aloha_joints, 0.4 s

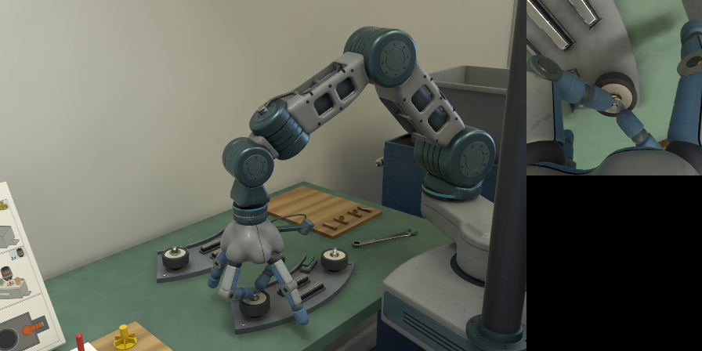R joints 19 -99 34 94 0 52 -30, 291 361 43, 0 0 -100, -33 94 0, 15, tips 0 -16 128, 103 0 154, 0 17 128, -102 0 153. Torso joints 565. Camera -448 787 582, 80 -49 -34, -53 -85 -4
[0.340, -1.733, 0.597, 1.643, -0.001, 0.906, -0.518, 0.09, 0.000, -0.016, 0.128, 0.103, 0.000, 0.154, 0.000, 0.017, 0.128, -0.102, 0.000, 0.153, 0.565]

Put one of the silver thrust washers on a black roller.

[0.331, -1.724, 0.608, 1.659, -0.002, 0.879, -0.517, 0.00, 0.000, -0.014, 0.126, 0.103, 0.000, 0.154, 0.000, 0.013, 0.124, -0.102, 0.000, 0.153, 0.565]
